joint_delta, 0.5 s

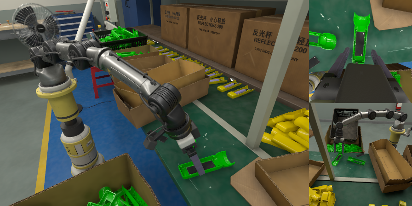R joints 19 75 2 30 19 62 -61, 686 -170 55, 30 19 -93, 57 -82 1, 64. Camera 722 -526 481, -33 78 -54, 93 36 -6

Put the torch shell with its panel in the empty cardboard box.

R499522512499498480493500
